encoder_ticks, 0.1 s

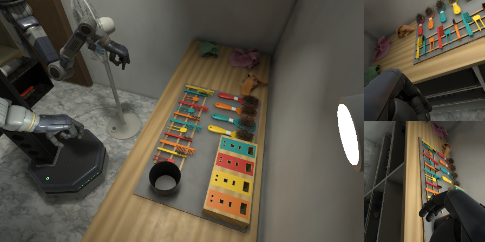R joints 80 55 -43 105 73 -101 -39, 415 -403 231, 13 -16 -98, 78 63 0, 47, tips 15 15 124, 24 77 125, 6 77 125, -10 40 66, -21 39 60. L joints -41 45 27 97 -28 -99 1, 538 63 188, 0 0 -100, -100 0 0, 0, tips 22 -44 80, 17 -49 125, 6 -44 74, -10 -40 66, -22 -38 60. Torso joints 574. Base. Camera 755 -834 850, 7 63 -78, 100 -7 4
2957,2677,1558,3244,2881,898,1600,47,15,15,124,24,77,125,6,77,125,-10,40,66,-21,39,60,1586,2560,2354,3153,1734,927,2055,0,22,-44,80,17,-49,125,6,-44,74,-10,-40,66,-22,-38,60,574,0,0,2048

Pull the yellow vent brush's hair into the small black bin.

2956,2678,1557,3244,2880,898,1603,46,15,15,124,24,77,125,6,77,125,-10,41,66,-21,39,60,1586,2560,2353,3153,1734,926,2055,0,22,-44,80,17,-48,125,6,-44,74,-10,-40,67,-22,-38,60,574,0,0,2048
